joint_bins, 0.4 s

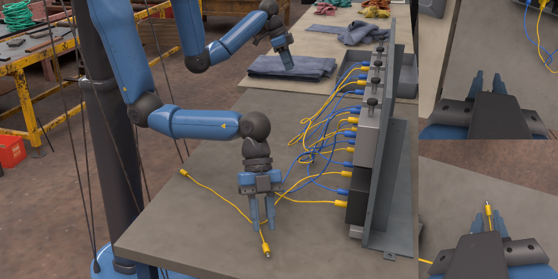R joints 9 9 91 -24 -81 52, 537 -379 60, 24 -44 -87, -88 -48 0, 24. L joints 41 1 124 14 -106 -31, 410 439 173, 38 3 -92, 8 -100 0, 24. Torso joints 775. Base. Camera 732 -1136 681, -35 82 -46, 93 37 -4

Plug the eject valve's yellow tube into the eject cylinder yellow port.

128 128 128 128 128 128 66 129 128 129 128 128 127 66 128 128 128 128
